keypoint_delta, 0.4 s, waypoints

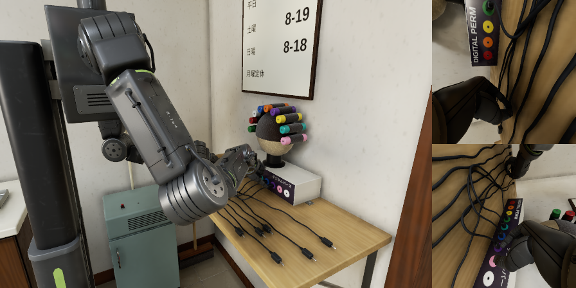R 157 376 757, 67 73 11, -15 0 99, 10, tips 13 24 104, 13 55 106, 6 38 58, -8 35 50, -18 33 46. L -39 428 996, -31 73 61, -89 0 -45, 1, tips 12 -30 104, 14 -51 105, 6 -37 57, -8 -34 52, -18 -34 46. Base. Camera 444, -1 29 96, 100 2 0

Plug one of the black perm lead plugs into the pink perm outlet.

R492501483493498449511498440t499500500i500500500m500500503r500499505l501500502 L492439489532501516526501506t502489496i501510497m500500497r500500498l500500498 B500499501
